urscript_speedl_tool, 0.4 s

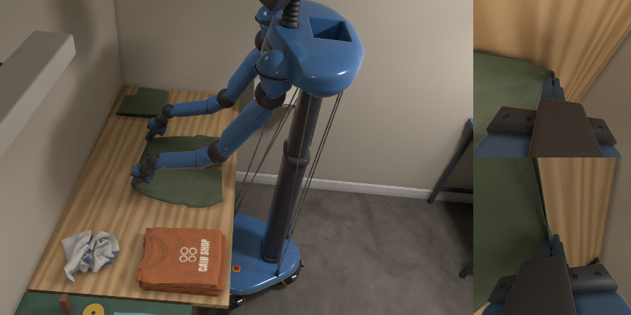R -345 1426 1725, -51 86 2, -86 -51 3, 7. L -357 1425 1379, -49 84 21, -86 -51 3, 3. Base. Camera 1479, 7 66 75, 100 -10 0

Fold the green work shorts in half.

speedl(in_tool([0.000, 0.000, 0.034, 0.02, -0.01, -0.01]), a=5) # right
rq_move(241) # right
speedl(in_tool([0.007, 0.001, 0.034, 0.02, 0.03, -0.01]), a=5) # left
rq_move(242) # left
set_base([0.000, 0.000, 0.000])
